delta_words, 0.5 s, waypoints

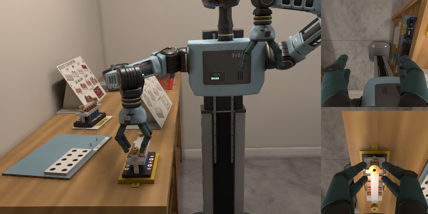R -103 414 1004, 0 100 0, -100 0 7, 32, tips 19 -24 131, 19 24 131, -19 24 131, -19 -24 131. L 346 203 1197, 0 100 0, -100 0 9, 112, tips 19 66 131, 19 -66 131, -19 -66 131, -19 66 131. Base. Camera 1390, -1 28 96, 100 5 0

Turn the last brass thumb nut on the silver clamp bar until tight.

R left 15 near 4 ccw 79 close 1i500500500m500500500r500500500 L right 0 tipaway 0 B500500500
